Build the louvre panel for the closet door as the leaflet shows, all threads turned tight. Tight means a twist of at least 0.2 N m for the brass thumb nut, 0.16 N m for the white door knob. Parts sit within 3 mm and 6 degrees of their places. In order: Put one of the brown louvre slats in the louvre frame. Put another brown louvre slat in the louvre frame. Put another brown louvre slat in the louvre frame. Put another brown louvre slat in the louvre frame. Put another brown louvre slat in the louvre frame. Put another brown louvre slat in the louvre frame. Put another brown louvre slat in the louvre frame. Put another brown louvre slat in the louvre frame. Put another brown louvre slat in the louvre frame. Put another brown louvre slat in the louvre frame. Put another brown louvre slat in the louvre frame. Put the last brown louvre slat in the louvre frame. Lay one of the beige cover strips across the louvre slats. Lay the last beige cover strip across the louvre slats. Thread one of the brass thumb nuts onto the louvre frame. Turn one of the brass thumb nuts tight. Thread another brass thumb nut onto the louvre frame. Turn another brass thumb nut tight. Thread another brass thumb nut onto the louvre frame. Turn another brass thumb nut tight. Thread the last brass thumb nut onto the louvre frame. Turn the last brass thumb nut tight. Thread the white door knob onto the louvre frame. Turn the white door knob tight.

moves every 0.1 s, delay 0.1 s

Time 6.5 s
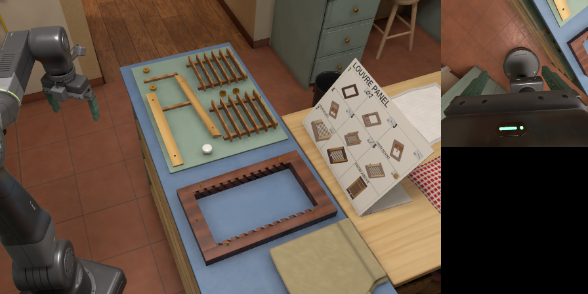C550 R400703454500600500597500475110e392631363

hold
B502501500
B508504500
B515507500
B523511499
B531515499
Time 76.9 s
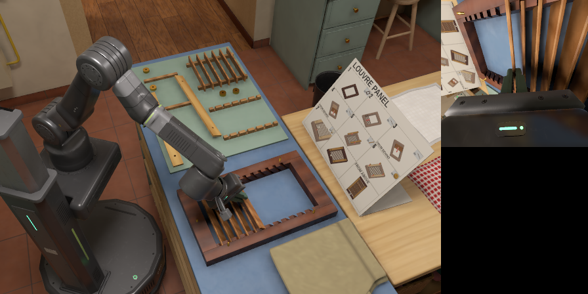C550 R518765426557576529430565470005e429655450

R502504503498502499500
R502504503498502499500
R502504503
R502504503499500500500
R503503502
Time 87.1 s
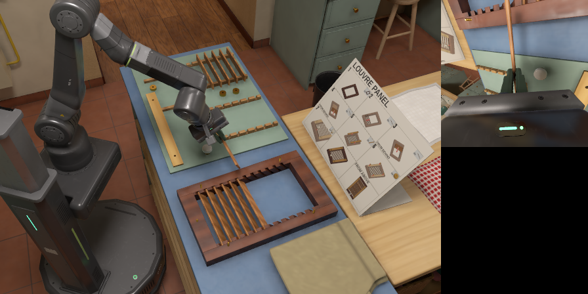C550 R502752471542588524419548466005e409639479

R512498449502499494500
R512499449503499494500
R512499449503500494500
R512499450503500494500
R513500452502500494500
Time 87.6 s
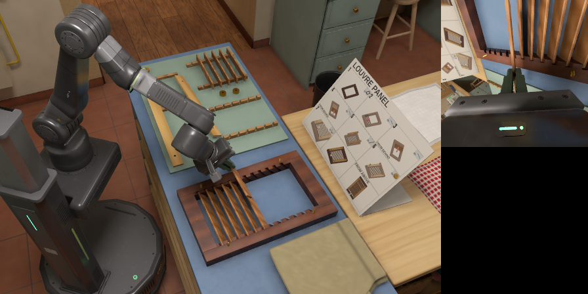C550 R509752442551581529425558468005e416643465

R515503456502500494500
R517511471502500496500
R518518488501500498500
R517520501
R514517506
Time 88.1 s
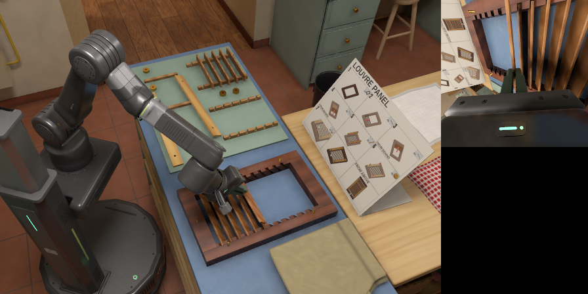C550 R517756426556577532429564470005e425652452

R508510505
hold
hold
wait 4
R500500503
hold
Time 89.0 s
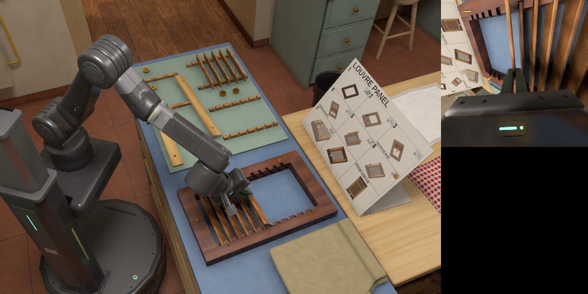C550 R521761427556576531429564470005e430655451

hold
R499499501
hold
R500500501
R501502502
R502503502
R503503502
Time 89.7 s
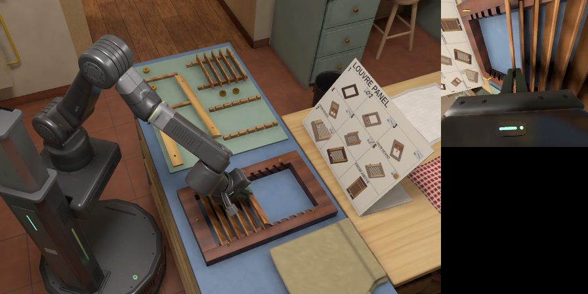C550 R522762428556576531429564470005e430655451

R503503501
R503503500
R503503500
R503503502499501499500
R503503503498502499500
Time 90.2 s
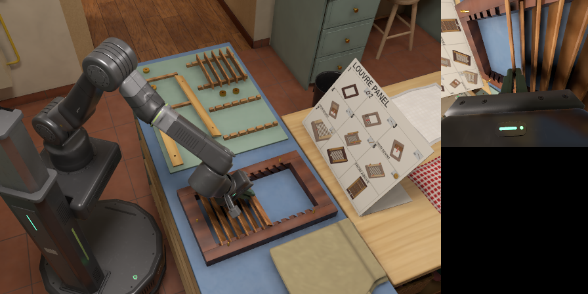C550 R524764428556576531429564470005e432657451

R502503503497502499500
R502504503497502499500
R502504503498502499500
R502504503
R502503503
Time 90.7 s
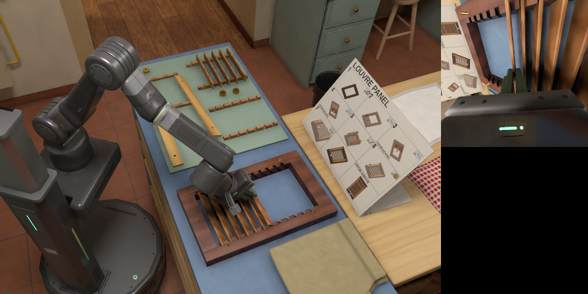C550 R525766429559577526429564470005e433657452

R503503503
R503504503
R502504502
R502503502499501499500
R502503502
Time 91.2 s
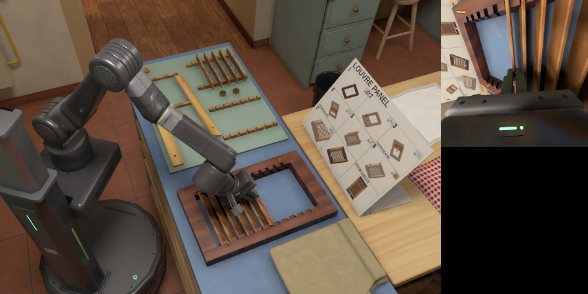C550 R527769430559577526429564470005e435659452

R503504503500500500500
R503504502
R502503502500500500510
R500500502500500500506
hold
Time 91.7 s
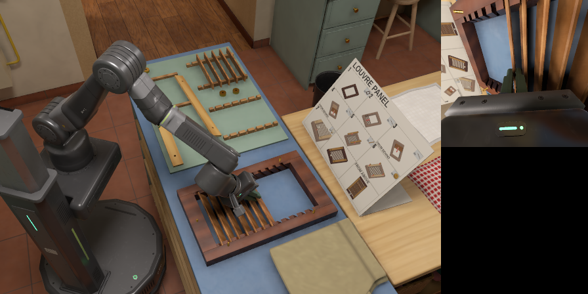C550 R529771431559576525430564470005e437660452

hold
hold
hold
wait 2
R490487496
R479474493500500500511
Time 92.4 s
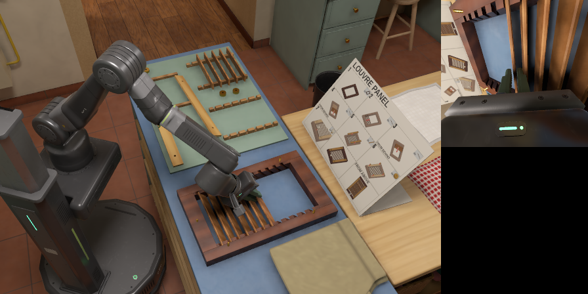C550 R529771431559576525429564470011e437660452

R472466497499500500500
R472469507499500502500
R477479526498500504500
R483491544498500506500
R486498553497500506500
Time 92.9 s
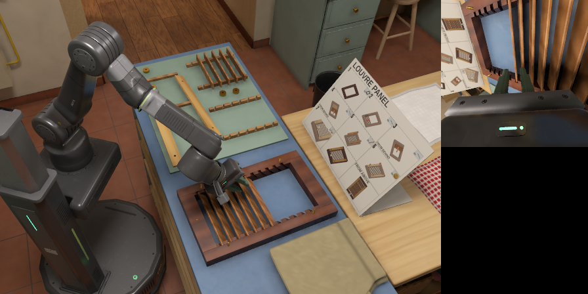C550 R516757433557578524428562470022e423648458

R487500554497500506500
R487500554497500506500
R488500554498500507500
R487500554498500507500
R487500554497501506500
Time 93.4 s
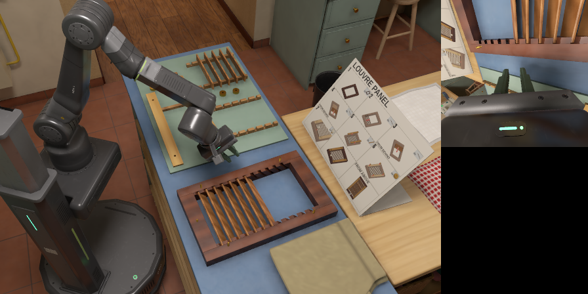C550 R510757459549585520422553467022e417642474

R487500554497501506500
R487500553498500506500
R487500553498500506500
R487500553498500506500
R487499553498500506500
